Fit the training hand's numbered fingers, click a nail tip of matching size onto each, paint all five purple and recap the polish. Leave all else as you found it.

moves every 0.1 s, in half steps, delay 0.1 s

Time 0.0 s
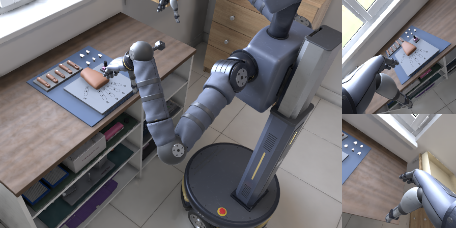C547 R513697584500600500429500571096t515488623i521606624m504606625r487607622l472604602e598665610 L474703473500600500570500429096t515512623i521394624m504394625r487393622l472396602e517707402

hold
B501500502
B502500509
B504500519
B507500528
L499500497 B510500536
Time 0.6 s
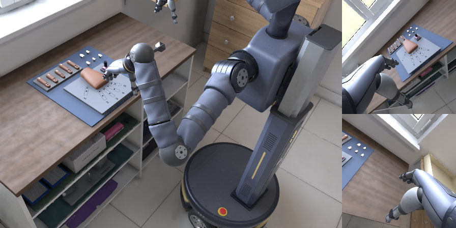C547 R509697581500600500427500568096t515488623i521606624m504606625r487607622l472604602e594665610 L474703469500600500573500432096t515512623i521394624m504394625r487393622l472396602e519707400

B511500544
R498500499 B513501552
L501500498 B515501558
B516501564
R498500499 B517501569
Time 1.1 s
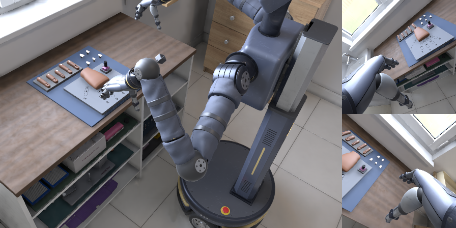C547 R488697563500600500415500553096t515488623i521606624m504606625r487607622l472604602e568665608 L475703446500600500585500447096t515512623i521394624m504394625r487393622l472396602e531707388

L501500498 B519501573
R501500498 B520501576
B520502579
B520502582
L503500499 B521502581
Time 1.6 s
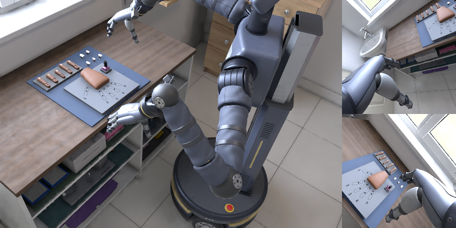C547 R464697530500600500404500526096t515488623i521606624m504606625r487607622l472604602e529665596 L486703413500600500596500473096t515512623i521394624m504394625r487393622l472396602e556708375

B521502579
R500500500 B520502577
B519502575
B518502571
B517502567
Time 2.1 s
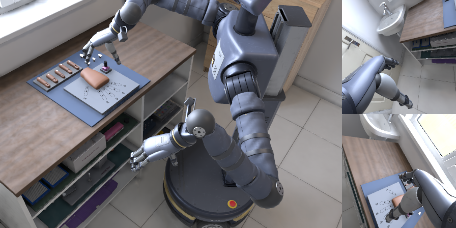C547 R451697489500600500400500496096t515488623i521606624m504606625r487607622l472604602e493665571 L506703385500600500600500503096t515512623i521394624m504394625r487393622l472396602e585708369

B515501561
L499498502 B514501554
L499498502 B512501548
B511501541
R499500502 B508501533
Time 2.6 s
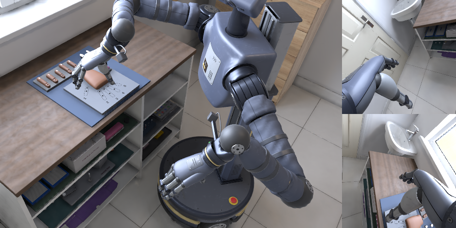C547 R449697459500600500403500475096t515488623i521606624m504606625r487607622l472604602e471665547 L525703369500600500597500525096t515512623i521394624m504394625r487393622l472396602e607708370

R498500504 L499500502 B506501524
B504501516
R500498504 L498498504
hold
hold
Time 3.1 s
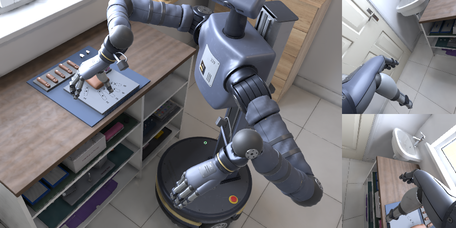C547 R450697450500600500405500469096t515488623i521606624m504606625r487607622l472604602e465665537 L531703365500600500595500531096t515512623i521394624m504394625r487393622l472396602e614707371

hold
hold
B500500500
hold
R503502499496502498500
R504504495494504495500
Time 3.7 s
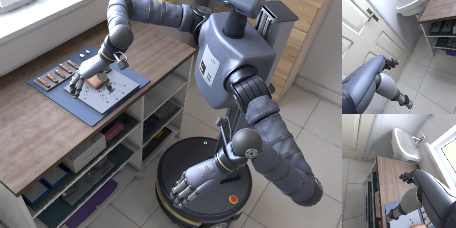C547 R450697450500600500405500469096t515488623i521606624m504606625r487607622l472604602e465665537 L531703365500600500595500531096t515512623i521394624m504394625r487393622l472396602e614707371

R507506494493504492500
R511508492489506490500e499504502
R512508488486510487500e499502502
R515508487483512483500e498506504
R518512484481512480500e497510505
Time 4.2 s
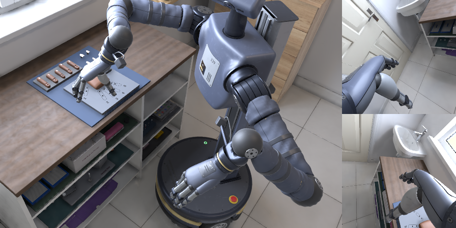C547 R453699448509599489403507476096t515488623i521606624m504606625r487607622l472604602e465667538 L531703365500600500595500531096t515512623i521394624m504394625r487393622l472396602e614707371

R519514483478514476500e497516507
R522512482477518474500e497516507
R525510481476522471500e497516507
R527508480476524467500e497518507
R528508478473526463500e497522507
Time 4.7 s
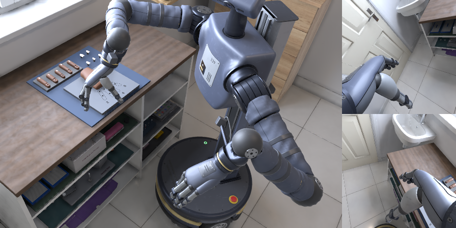C547 R460702441529589466404526489096t515488623i521606624m504606625r487607622l472604602e464671540 L531703365500600500595500531096t515512623i521394624m504394625r487393622l472396602e614707371

R528506478473528459500e497522512
R530504479473532454500e497524512
R530500479475534451500e498526510
R532498480475536444500e498524514
R529494481477540441500e498526514
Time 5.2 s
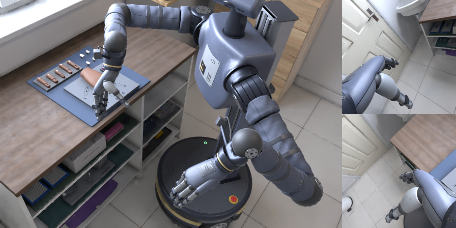C547 R469702434546560435423564504096t515488623i521606624m504606625r487607622l472604602e463677542 L531703365500600500595500531096t515512623i521394624m504394625r487393622l472396602e614707371

R526492483479542437500e498528514
R524490487481542432500e499526517
R521488488486542427500e499528515
R519486489487544423500e501534512
R515486492490544418500e501532516
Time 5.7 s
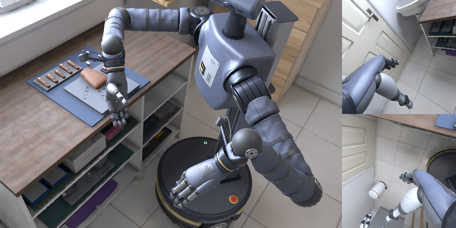C547 R475697428538517409481598510096t515488623i521606624m504606625r487607622l472604602e463684546 L531703365500600500595500531096t515512623i521394624m504394625r487393622l472396602e614708371

R513484495494542413500e502532519
R507486499498542411500e503534517
R504484500500542407500e504532520
R504484502502538402500e505534518
R504472495497534393500e507536514
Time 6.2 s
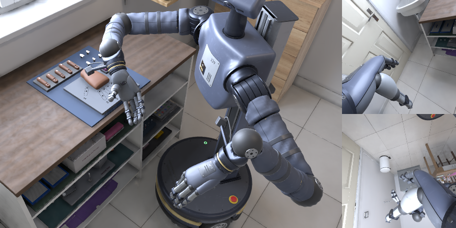C547 R476692427501496400563577498096t515488623i521606624m504606625r487607622l472604602e463693551 L531703365500600500595500531096t515512623i521394624m504394625r487393622l472396602e614707371

R501442478482530397500e506532501
R494416462468526414500e505526485
R483408457461526428500e503518475
R465414461461528433500e504516469
R450428470465530433500e506520469
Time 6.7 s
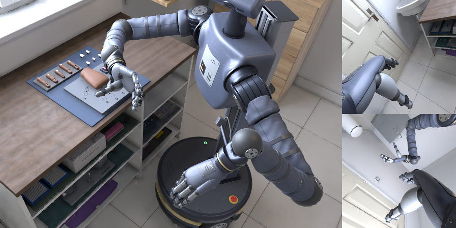C547 R472673419468486406595500467096t515488623i521606624m504606625r487607622l472604602e465699549 L531703365500600500595500531096t515512623i521394624m504394625r487393622l472396602e614707371

R440448478472532434500
R433466484476534433500
R428488488481536432500e507518470
R428510493488536432500e509520467
R434532495494536433500e508516468
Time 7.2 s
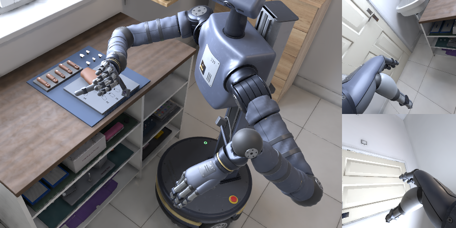C547 R453664415434500425559437449096t515488623i521606624m504606625r487607622l472604602e466703541 L531703365500600500595500531096t515512623i521394624m504394625r487393622l472396602e614707371

R440548501499536436500e508512468
R447552508506538441500e506506472
R450536523511540454500e502494477
R448506540513542473500e495474487
R449478558518544486500e490456493
